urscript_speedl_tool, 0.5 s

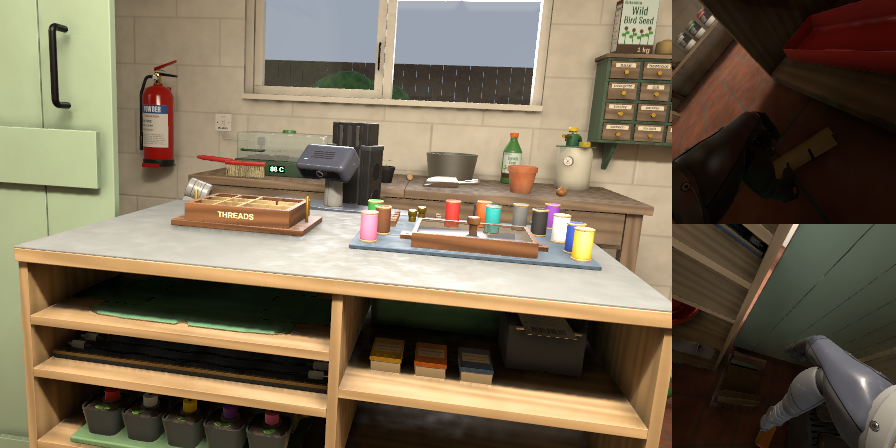R -443 436 1553, 0 100 0, -45 0 -89, 96, tips 15 -12 123, 21 106 124, 4 106 125, -13 107 122, -28 104 102. L 337 1078 1368, 0 100 0, -86 0 52, 29, tips 16 -16 107, 16 -77 107, 6 -44 75, -10 -40 66, -21 -39 59. Base. Camera 1115, 1 18 98, 100 -5 0

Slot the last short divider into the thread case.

speedl(in_tool([0.000, 0.000, 0.000, 0.00, 0.00, 0.00]), a=5) # right
rq_move(0) # right
set_thumb([0.000, 0.000, 0.000]) # right
set_index([0.000, 0.000, 0.000]) # right
set_middle([0.000, 0.000, 0.000]) # right
set_ring([0.000, 0.000, 0.000]) # right
set_little([0.000, 0.000, 0.000]) # right
speedl(in_tool([0.001, -0.001, 0.072, 0.00, 0.00, -0.01]), a=5) # left
rq_move(178) # left
set_thumb([0.000, 0.000, 0.000]) # left
set_index([0.000, 0.000, 0.000]) # left
set_middle([0.000, 0.000, 0.000]) # left
set_ring([0.000, 0.000, 0.000]) # left
set_little([0.000, 0.000, 0.000]) # left
set_base([0.000, 0.000, 0.000])
